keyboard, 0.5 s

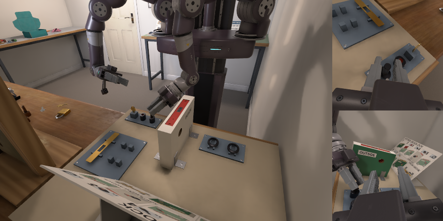R -202 290 658, 69 -2 -73, -63 -52 -58, 40. L -80 420 623, -77 57 -28, -34 0 94, 25. Base. Camera 491, -2 56 83, 100 3 0

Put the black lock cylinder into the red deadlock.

L> r8 w1 x25
